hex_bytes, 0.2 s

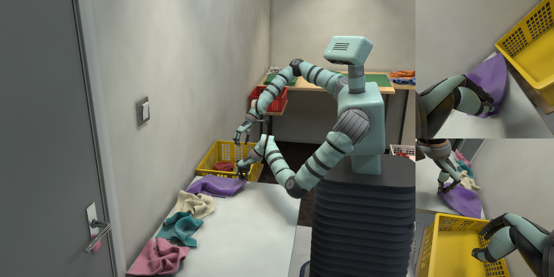R 149 753 1869, -5 100 -3, -89 -5 -46, 29, tips 12 19 105, 18 60 105, 3 60 105. L 135 837 1655, -3 100 1, 100 3 -3, 0, tips 13 -30 106, 19 -43 106, 3 -43 106. Base. Camera 997, -1 36 93, 100 3 0

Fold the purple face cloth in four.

8027FE7FC800800800A2E8008008008008008008008008007439237AF80981496FFFF800800800800800800800800800800800800
